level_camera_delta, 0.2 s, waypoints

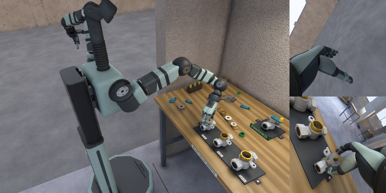R 304 731 763, 0 100 0, -71 0 -71, 58, tips 13 4 104, 20 75 105, 5 74 105, -8 34 55. L -547 491 1411, -1 100 2, 23 3 -97, 81, tips 13 10 103, 18 -89 104, 3 -89 105, -11 -90 102. Base. Camera 810, -4 58 81, 100 7 0

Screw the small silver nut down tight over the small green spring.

R500499500499443500501t500501500i500500500m500500500r500500500 L499500500500500500500 B500500500
